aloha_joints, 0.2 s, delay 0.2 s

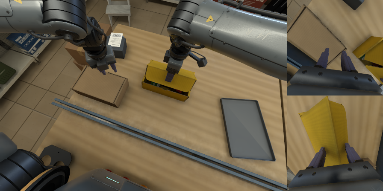R joints 121 1 -120 79 -68 37 77, 524 -1 1018, -2 0 -100, -100 0 2, 63. L joints 136 48 -125 122 -75 19 13, 433 265 1037, 10 3 -99, 57 -82 3, 40. Torso joints 359. Base. Camera 213 19 1466, 34 12 -93, 34 -94 0
[2.371, 0.833, -2.186, 2.126, -1.305, 0.340, 0.233, 0.43, 2.105, 0.015, -2.089, 1.377, -1.184, 0.642, 1.341, 0.67, 0.359, 0.000, 0.000, 0.000]

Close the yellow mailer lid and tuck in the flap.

[2.385, 0.843, -2.218, 2.058, -1.335, 0.453, 0.220, 0.43, 2.133, 0.093, -2.059, 1.664, -1.084, 0.245, 1.561, 0.52, 0.359, 0.000, 0.000, 0.000]
